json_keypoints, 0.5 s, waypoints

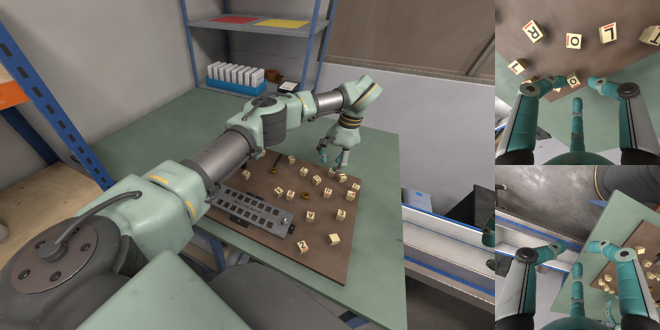R 474 -214 1083, 0 0 -100, -5 100 0, 38, tips 0 -27 147, 23 14 147, -23 14 147. L 658 126 979, 0 0 -100, -16 99 0, 39, tips 0 28 147, 24 -14 147, -24 -14 147. Base. Head 38 43. Camera 93 50 1431, 57 45 -69, 62 -79 0
{"right": {"points": [473.8, -214.3, 1202.9, 475.4, -243.3, 1082.9, 472.3, -185.3, 1082.9], "thumb": [0.0, -27.5, 146.8], "index": [23.1, 13.6, 146.6], "middle": [-23.1, 13.6, 146.6]}, "left": {"points": [658.9, 126.2, 1098.9, 653.7, 155.3, 979.0, 663.1, 97.3, 978.9], "thumb": [0.0, 27.6, 146.7], "index": [23.5, -13.7, 146.9], "middle": [-23.6, -13.7, 146.9]}, "base": [0.0, 0.0, 0.000], "head": [0.665, 0.753]}

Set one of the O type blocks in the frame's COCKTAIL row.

{"right": {"points": [473.9, -214.5, 1202.8, 475.5, -243.7, 1082.8, 472.4, -185.4, 1082.8], "index": [23.2, 14.1, 146.9], "middle": [-23.2, 14.1, 146.9]}, "left": {"points": [659.8, 120.8, 1071.5, 655.9, 146.2, 951.4, 663.8, 94.1, 951.7], "thumb": [0.0, 23.6, 146.7], "index": [19.5, -10.7, 146.9], "middle": [-19.6, -10.7, 146.9]}, "base": [0.2, 0.2, 0.000]}
